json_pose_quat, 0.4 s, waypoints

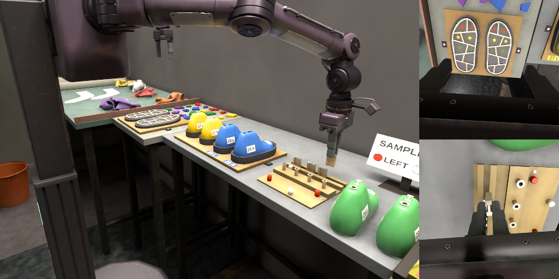R 548 -524 108, 1 0 -100, -99 -14 -1, 9. L 482 356 329, 0 0 -100, 0 -100 0, 110. Base. Camera -178 -926 430, 55 76 -35, 81 -59 0
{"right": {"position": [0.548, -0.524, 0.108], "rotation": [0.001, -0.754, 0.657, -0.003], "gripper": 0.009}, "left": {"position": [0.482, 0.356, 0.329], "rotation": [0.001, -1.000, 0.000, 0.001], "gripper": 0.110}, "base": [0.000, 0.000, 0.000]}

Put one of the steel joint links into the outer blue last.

{"right": {"position": [0.526, -0.436, 0.179], "rotation": [-0.001, -0.890, 0.457, 0.000], "gripper": 0.000}, "left": {"position": [0.482, 0.357, 0.329], "rotation": [0.000, -1.000, 0.000, 0.001]}}
